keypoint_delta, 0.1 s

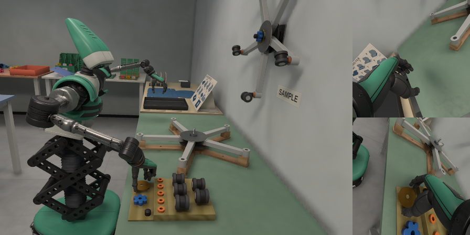R -106 559 849, 0 100 0, 43 0 90, 72, tips 15 3 125, 24 90 126, 6 91 125, -10 40 66, -22 39 60. L -107 383 1757, 0 100 0, -100 0 2, 53, tips 15 -13 125, 21 -80 126, 4 -80 125, -13 -80 121, -28 -82 109. Base. Camera 590, 2 31 95, 100 -6 0

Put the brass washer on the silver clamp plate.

R500510501499500496502500504t500500500i500500500m500499500r500500500l500500500 L500500500t500500500i500500500m500500500r500500500l500500500 B500500500
